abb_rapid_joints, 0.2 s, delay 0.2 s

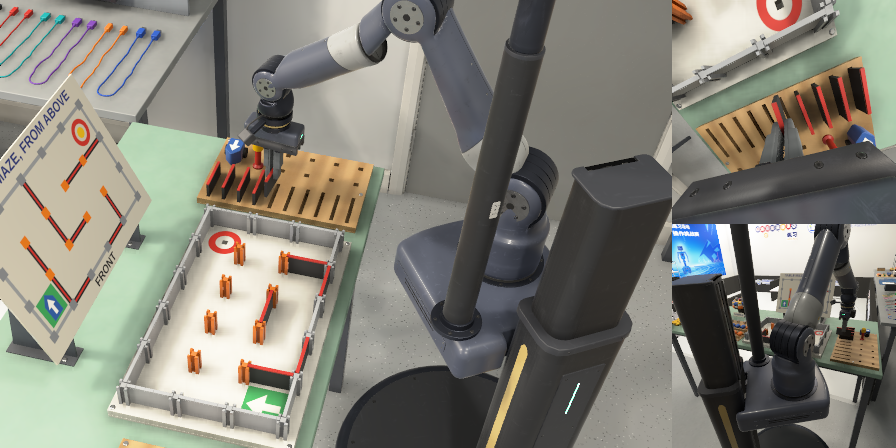R joints -44 44 82 0 53 -97, 407 341 80, 0 0 -100, 63 78 0, 5. Torso joints 507. Base. Camera -840 743 1168, 67 -30 -68, -35 -94 7
MoveAbsJ [-44.4,44.2,82.5,0.1,53.0,-96.9], vmax, fine, tool0;
g_MoveTo 5.3;
Set_torso [507.4];
Set_base [0.0,0.0,0.0];

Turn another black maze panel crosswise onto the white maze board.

MoveAbsJ [-54.5,38.7,85.2,-0.1,56.1,-69.9], vmax, fine, tool0;
g_MoveTo 0.3;
